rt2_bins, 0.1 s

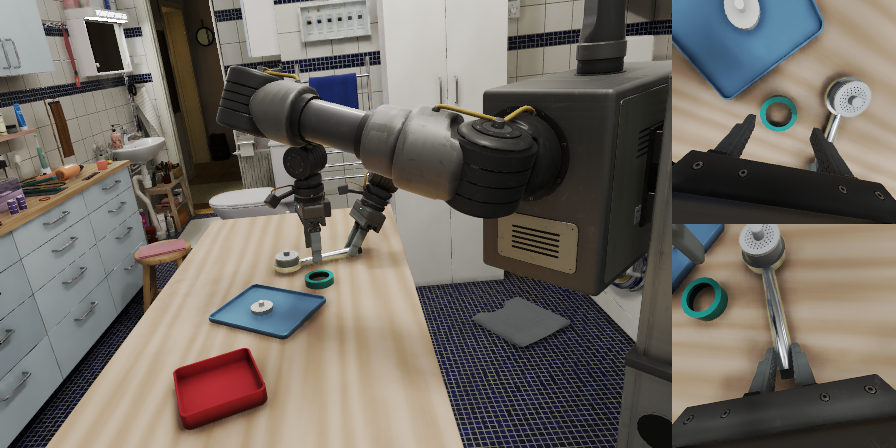R 610 40 18, 22 48 -85, 91 -41 0, 21. L 565 188 82, 4 2 -100, 89 -46 3, 76. Base. Camera -274 780 506, 74 -58 -34, -65 -76 -10

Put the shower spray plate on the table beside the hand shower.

0 128 128 128 128 128 128 219 132 128 129 131 123 116 79 128 128 128
